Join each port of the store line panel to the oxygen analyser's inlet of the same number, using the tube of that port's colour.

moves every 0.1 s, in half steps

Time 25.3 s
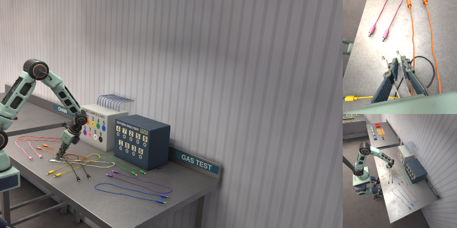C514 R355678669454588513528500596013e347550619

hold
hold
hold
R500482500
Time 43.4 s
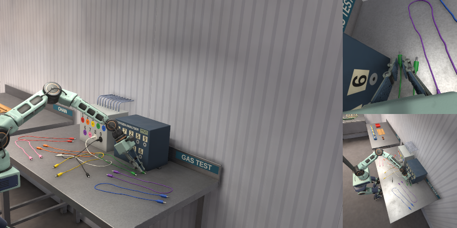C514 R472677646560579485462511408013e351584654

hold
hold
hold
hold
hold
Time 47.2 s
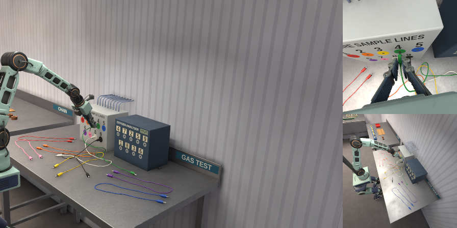C514 R390642716530581550585500448013e322543621

R526500532
R529500535e510518532
R531500538
R527500535
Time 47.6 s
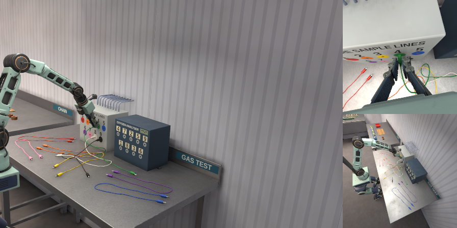C514 R392642718528584547585501448013e323546626

R524500532
R513500518
R502500507
R499500502
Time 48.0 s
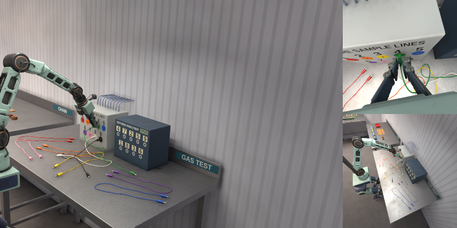C514 R392642718529582549585501447013e322545624

R496500499
hold
hold
R498500499500498500513
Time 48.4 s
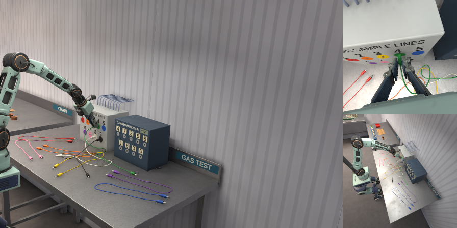C514 R392642718530581550585501447013e322544623

R498498499
hold
R499498498
R499496496
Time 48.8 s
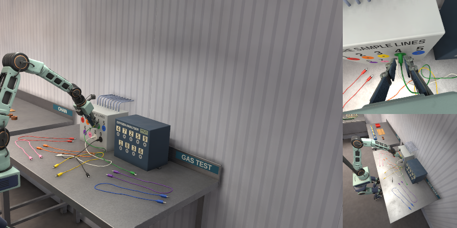C514 R391642718530581550586501448026e322544622

R498492493
R493482488
R487472482
R474464468500498500500
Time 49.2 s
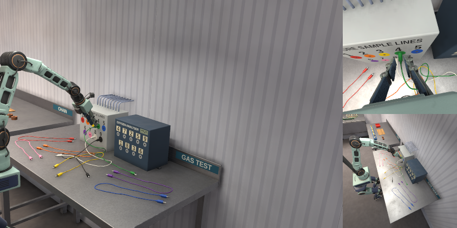C514 R390638715530581550586501448026e320542618

R464466452498492499500
R459488449498472499500
R459514455498452501500
R464530460496440501500
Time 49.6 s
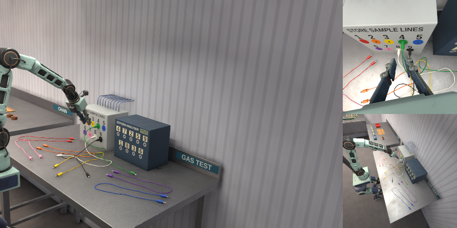C514 R381635705520582554594500466026e319538606

R466530467496432501500
R469530470498428501500
R468534468498422501500
R464536465496414499500
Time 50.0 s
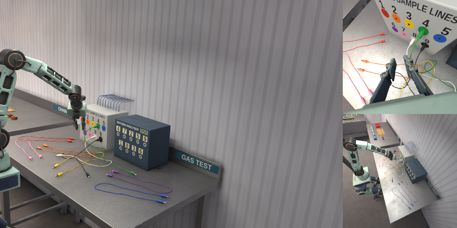C514 R374642697489583555598500519026e327540607

R462536464496414499500e547524547
R463540462496412499500
R463540462497412497500
R463540462497414497500
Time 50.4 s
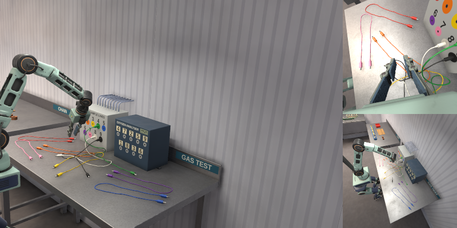C514 R366650689460585535566500575026e337545617

R460540464497414495500
R460544466497416495500
R460550466499426496500
R467552470501440498500
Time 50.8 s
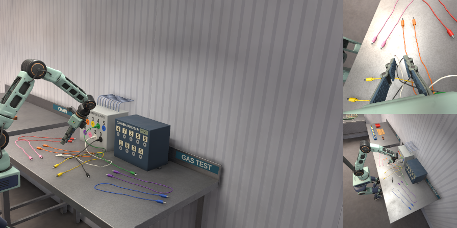C514 R357660681450586505510500600026e342551625

R481542480501464498500
R491532493499486498500
R498516499
R500506500500500500500
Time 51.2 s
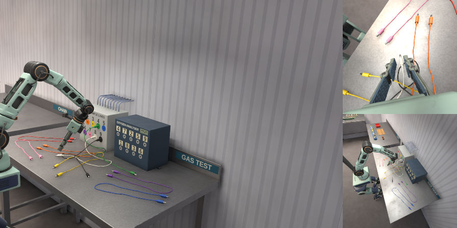C514 R355667679450587496493500600026e343553628

hold
hold
R498516499499504487492e475490499
R496534499501508475500
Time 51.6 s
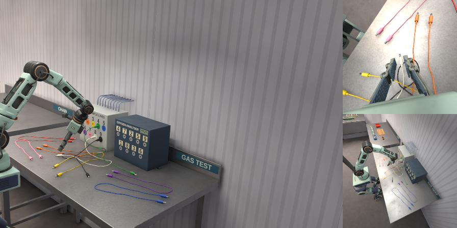C514 R355669679453588497494500600026e342553628

R496542499502506480500
R504542501501504490500
R506528502
R500510500
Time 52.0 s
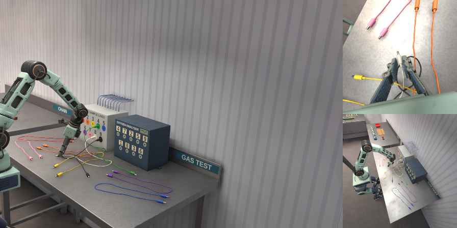C514 R355677679462592499497500600018e340553630

hold
R500498500500500500482
hold
hold
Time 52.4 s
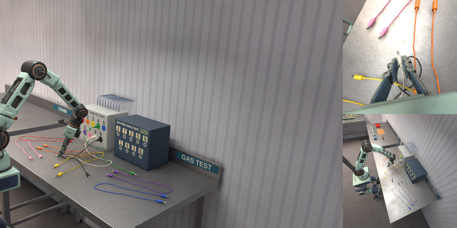C514 R354677679462592499497500600018e340553630

hold
hold
hold
hold
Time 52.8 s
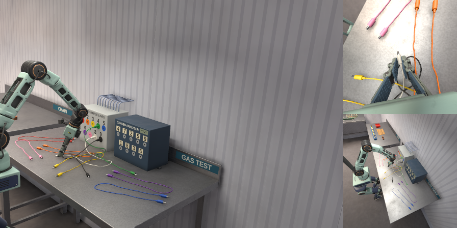C514 R355677679462592499497500600013e340553630

hold
hold
hold
hold
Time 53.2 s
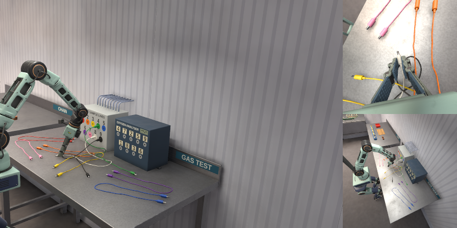C514 R355677679462592499497500600012e340553630

hold
R502480499
R509456498500502500500
R538436492500518500500
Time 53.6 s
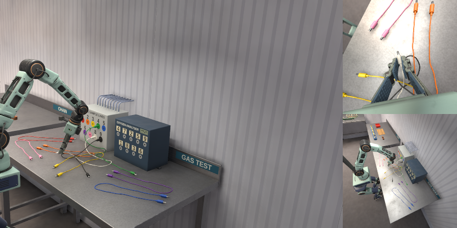C514 R356670678462593500500500600012e339551627

R568430486501538502500
R588438484503560505500
R592452483500578506500
R590460484500586506500
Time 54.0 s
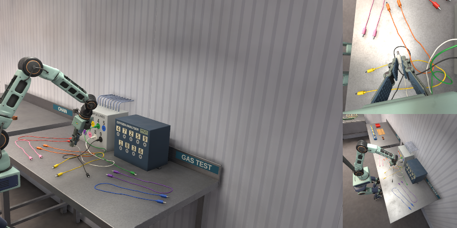C514 R375658675464591520548500588012e340547619

R588460484503588505500e492482469
R586462483505588504500
R586462483504588501500
R588460482504588501500
